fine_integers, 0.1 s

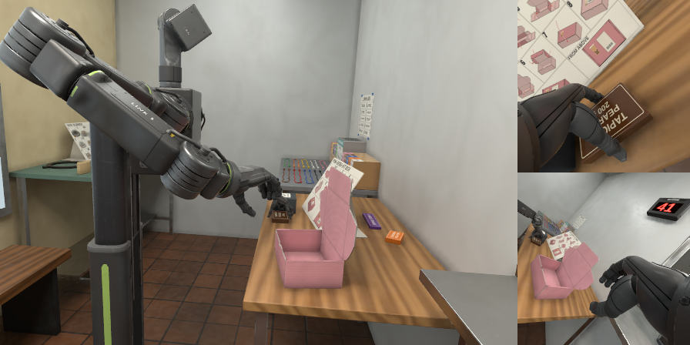R 289 -386 315, 40 41 -82, 58 58 58, 36, tips 12 15 104, 17 63 105, 3 63 105, -10 64 102, -23 65 92. L 458 471 15, 0 0 -100, -100 9 0, 81, tips 12 11 103, 20 -89 104, 5 -89 106, -8 -33 56, -18 -33 50. Base. Camera 234 -1055 503, 8 98 -19, 100 -7 4
28865,-38615,31520,10673,25848,8199,3551,1241,1519,10424,1720,6333,10548,347,6326,10503,-1028,6361,10194,-2326,6534,9211,45843,47051,1498,21216,-23158,63,8060,1243,1070,10316,1997,-8888,10439,549,-8926,10559,-833,-3341,5582,-1807,-3281,5040,0,0,0

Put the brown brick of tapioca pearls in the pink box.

28842,-38602,31534,10672,25844,8203,3576,1231,1457,10421,1717,6381,10491,347,6334,10480,-1025,6364,10191,-2325,6483,9208,45828,47060,1494,21216,-23156,63,8060,1243,720,10466,1996,-8532,10541,549,-8626,10559,-834,-3348,5567,-1790,-3280,5032,4,-1,1
